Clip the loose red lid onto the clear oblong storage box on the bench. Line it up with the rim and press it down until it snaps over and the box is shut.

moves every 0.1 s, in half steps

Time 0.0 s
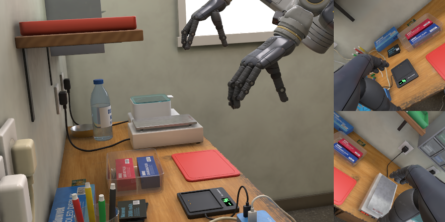C513 R527523561500600500402500481096t515488623i521606624m504606625r487607622l472604602e605517539 L546548469500600500598500519096t515512623i521394624m504394625r487393622l472396602e625546444

R502498504 L501498503
Lm500502500
Li498500500m500519499r500511501l500502501
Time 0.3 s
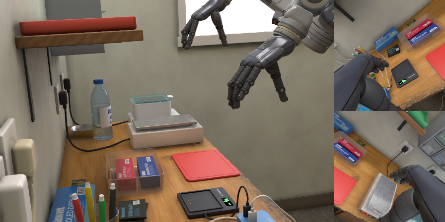C513 R527523561500600500402500481096t515488623i521606624m504606625r487607622l472604602e605517539 L546548469500600500598500519096t515512623i521394624m504395625r487393622l472396602e625546444

R502500501 L503498502i496500500m500544485r500542494l502524507
Li495500500m501556462r502564467l506554496
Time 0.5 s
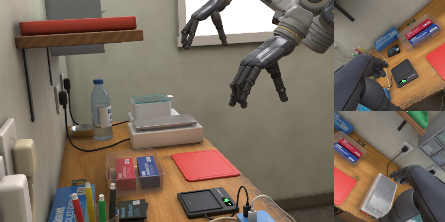C513 R527523561500600500402500481096t515488623i521606624m504606625r487607622l472604602e605517539 L547548469500600500598500519087t515512623i518395624m504427618r487421620l473410608e625546444

Lm502542456r503552448l507562468
Li498500500m502519468r502524453l504539454
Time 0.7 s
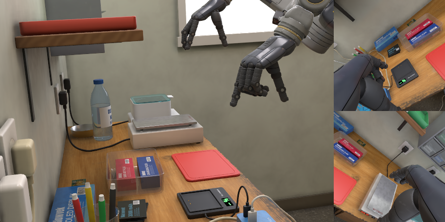C513 R527523561500600500402500481096t515488623i521606624m504606625r487607622l472604602e605517539 L547548469500600500598500519072t515512623i516396624m505455586r490460582l478458588e625546444

Ll502512462
Lm501501494r500500493
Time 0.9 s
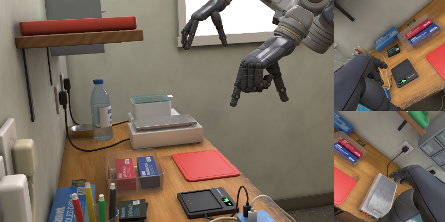C513 R527523561500600500402500481096t515488623i521606624m504606625r487607622l472604602e605517539 L547548469500600500598500519072t515512623i516395624m506457579r490460568l478461563e625546444

Lm500500495r500500498
Rm500498500 Lr500500498l500500498
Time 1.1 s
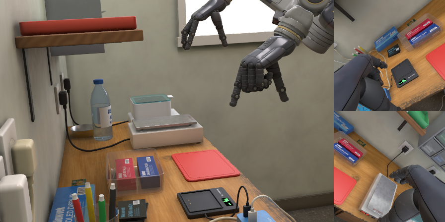C513 R527523561500600500402500481096t515488623i521606624m504606625r487607622l472604602e605517539 L547548469500600500598500519072t515512623i516395624m506457575r490460567l479461561e625546444

Ri498500500m500481499r500489501l500498501
Ri496500500m500456485r500458494l502476507
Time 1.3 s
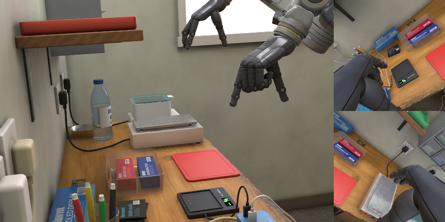C513 R527523561500600500402500481096t515488623i520606624m504595625r487600622l472603603e605517539 L547548469500600500598500519072t515512623i516395624m506457574r490460566l478461560e625546444

Ri495500500m502444462r502436467l506446496
Rm502458456r503448447l507438468
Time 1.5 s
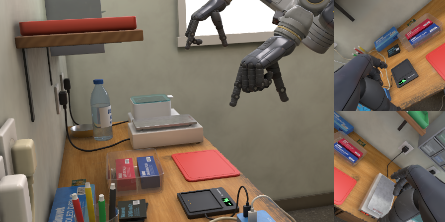C513 R527523561500600500402500481076t515488623i517605624m505553600r488551604l476564606e605517539 L547548469500600500598500519072t515512623i516395624m506457574r490460566l478461560e625546444

Ri498500500m502481468r502475456l504461454
Rl502488462
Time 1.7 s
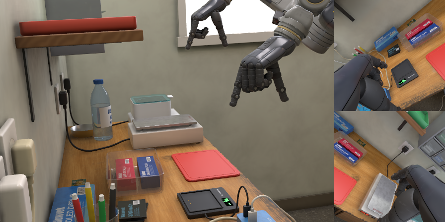C513 R527523561500600500402500481071t515488623i516604624m506544580r490539572l478538570e605517539 L547548469500600500598500519072t515512623i516395624m506457574r490460566l478461560e625546444

Rm500499494l500500484
Rt500501500i500499500m500500495r500501495l501501494 Lt500499500i500501500
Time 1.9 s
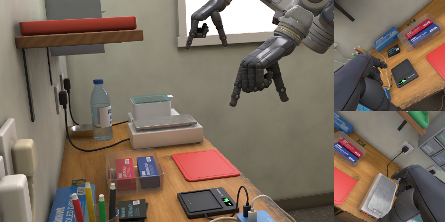C513 R527523561500600500402500481072t515488623i516605624m506543577r490539570l478538562e605517539 L547548469500600500598500519072t515512623i516395624m506457574r490460566l478461560e625546444

R500502500498498503500t500509501i499491501 L497498505500502504500t500491501i500509501
R495508497497496510500t500513501i500488501 L491498511499504509500t500489501i500511501
